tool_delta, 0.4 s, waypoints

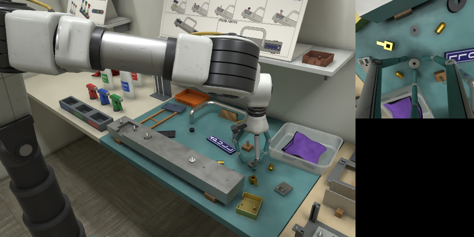R 211 661 752, 0 100 0, 6 0 100, 43, tips 0 -28 200, 24 14 199, -24 14 199. Base. Camera 672, -4 52 85, 100 8 0

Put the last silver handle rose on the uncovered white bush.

R500500502500500500474t500514500i489494500m512494500 B500500500
